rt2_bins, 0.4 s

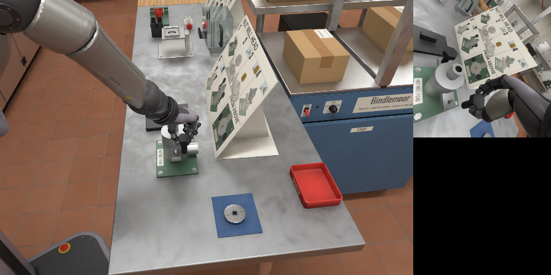R 468 -237 948, 0 0 -100, 100 7 0, 25, tips 12 20 104, 21 57 106, 5 58 105, -9 36 47. Base. Camera 171 -750 1491, 43 60 -68, 81 -59 -1

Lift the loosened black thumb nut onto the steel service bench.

0 145 100 112 120 126 78 221 128 124 129 128 130 129 128 131 128 128 128 128 128 128 128
